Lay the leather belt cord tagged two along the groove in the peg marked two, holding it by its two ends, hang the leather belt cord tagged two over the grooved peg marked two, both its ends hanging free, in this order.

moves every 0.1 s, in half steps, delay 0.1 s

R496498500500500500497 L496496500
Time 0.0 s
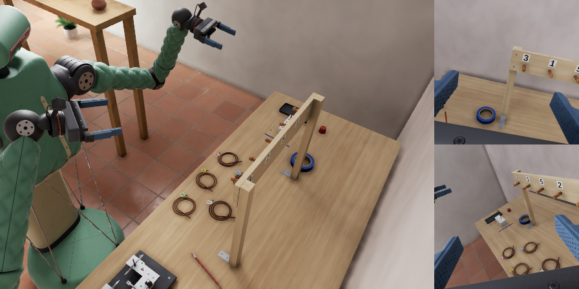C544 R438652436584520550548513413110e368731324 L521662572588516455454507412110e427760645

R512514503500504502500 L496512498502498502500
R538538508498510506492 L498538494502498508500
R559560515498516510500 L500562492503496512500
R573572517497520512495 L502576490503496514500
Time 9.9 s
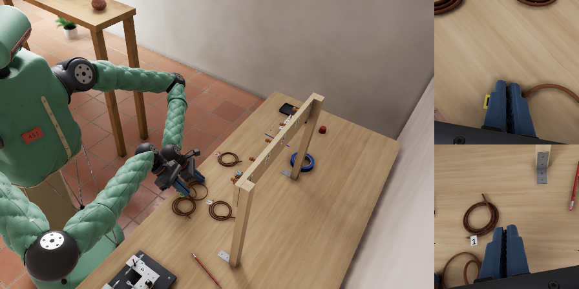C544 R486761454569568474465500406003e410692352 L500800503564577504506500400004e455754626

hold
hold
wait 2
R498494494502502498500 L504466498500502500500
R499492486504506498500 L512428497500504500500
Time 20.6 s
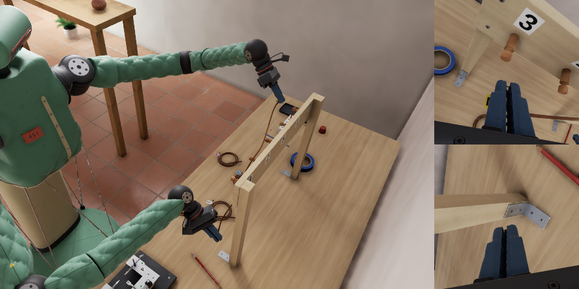C544 R518774415564572474424563487003e393726340 L574702519553572454465469412003e470721627

R515508525504492498500 L505602482487490511500
R515504519504492498500 L511596470487488511500
R513504517504492498500 L514594463487488511500
R513504515504492498500 L512592457487490511500
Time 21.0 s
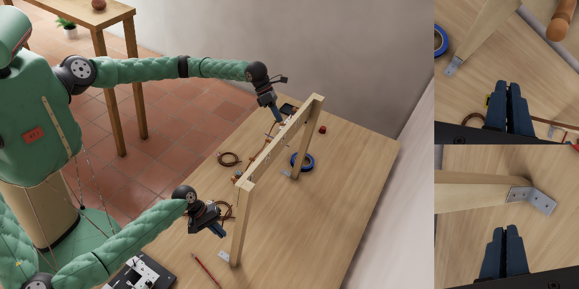C544 R522776419566572479425564485003e394727342 L576721515550572452474460412003e468727627

R515504515504492498500e515504515 L508594452489490512500
R518502511504492498500 L496590448489488512500
R518500507504492498500 L487584441488488509500
R518498507504494498500 L481582439487490511500
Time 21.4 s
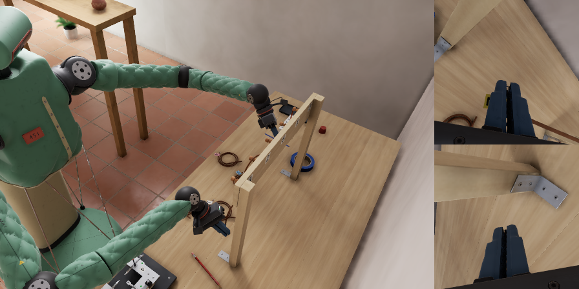C544 R526777422568572485427566483003e396728343 L578742505548572450485450414003e468738621

R516498509504494498500 L477580437489490512500
R512500509504492500500 L469576433489488514500
R508500510504492500500 L463566430487486513500
R503498512504494498500 L455566426487488513500
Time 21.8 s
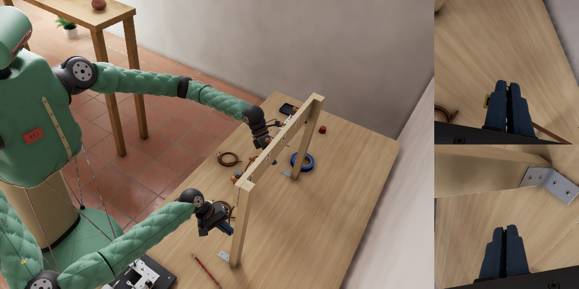C544 R529778423569572491428566481003e396728344 L573759491545572447497442418003e468749614

R503498512504494498500 L451560424487488513500
R504498510 L449552424489488514500
R504498510 L451538428491490512500
R502498510 L453530434492492510500
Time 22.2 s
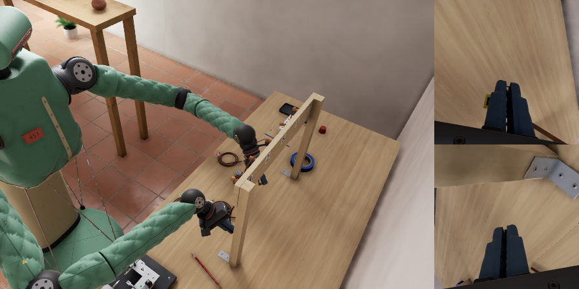C544 R531778426569572494429567480003e397729346 L562773473542572445512436424003e466763603

R502498508 L459524442494494510500
L464518452494494508500
R500498502 L474512463496494506500
R498496502 L483506479
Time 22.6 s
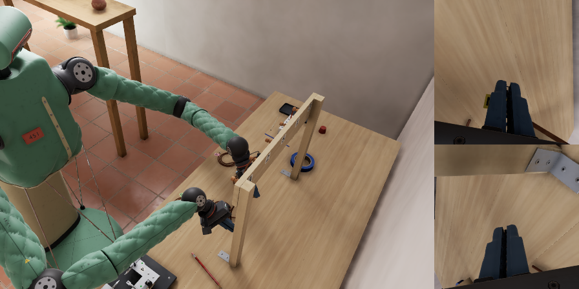C544 R531779427569572494429567480003e398730347 L555778463541572444519433428003e465769596

R498496502 L492498492
hold
L498496500
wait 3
L498498500
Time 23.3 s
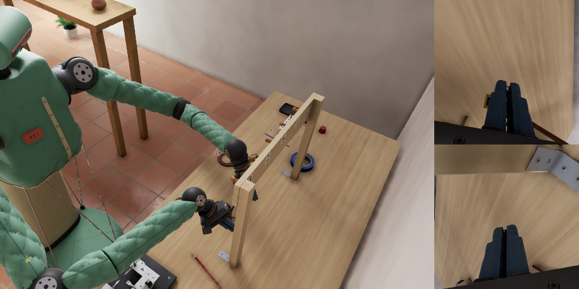C544 R531778428569572494429567480003e398730347 L554778462541572444519433428003e465770596

hold
hold
hold
R498496500500500500530 L498496500500500500529
hold
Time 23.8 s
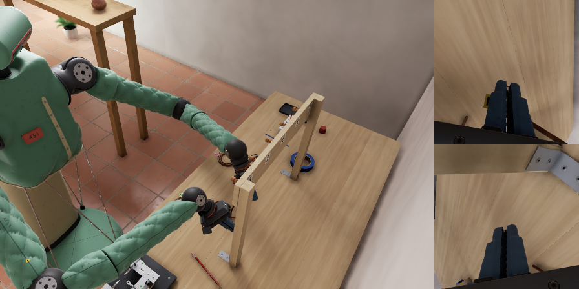C544 R531778428569572494429567480003e398730347 L554778462541572444519433428003e465770596

hold
hold
R496496498500500500507 L496494500500500500508
R476482493e494490492 L491480518
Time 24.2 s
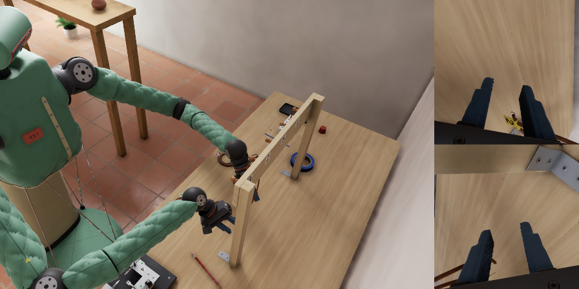C544 R531778428569572494429567480040e398730347 L554778462541572444520433428040e465770596

R451460486500500500514e477480471 L486458543500500500514
R429442477e462476456 L487442569
R417440472500498500512e452478450 L486440579500500500511
R419442466e450476450 L492444580
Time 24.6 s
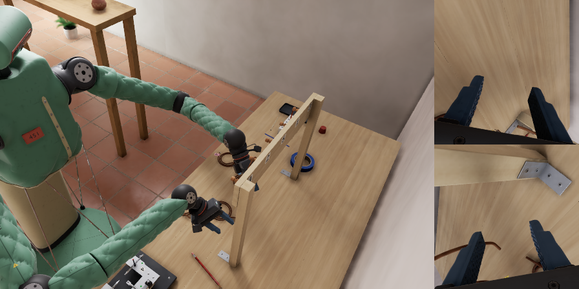C544 R518769423569572494429567479066e390724337 L552768475541572444520433428065e463763608

R429452467e454480458 L497452570
R455470476e471488475 L502468546
R480486489 L501486520
hold
